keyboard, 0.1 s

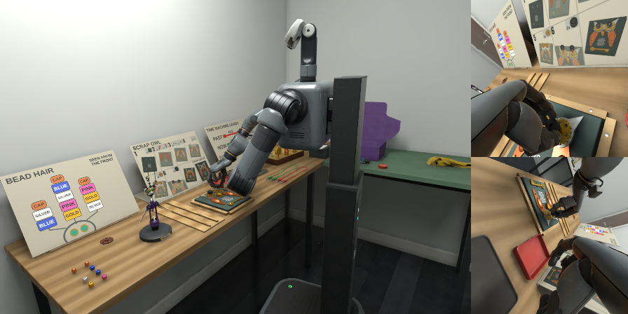R -32 460 1585, -39 90 20, -41 3 -91, 29, tips 17 15 108, 27 77 109, 6 44 74, -13 40 67. L -105 511 1312, -2 100 0, 96 2 30, 18, tips 17 -29 123, 25 -64 125, 6 -64 124, -13 -42 57. Base. Camera 1378, -1 28 96, 100 4 0

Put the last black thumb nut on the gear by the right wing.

R> x1 L> w1 x15
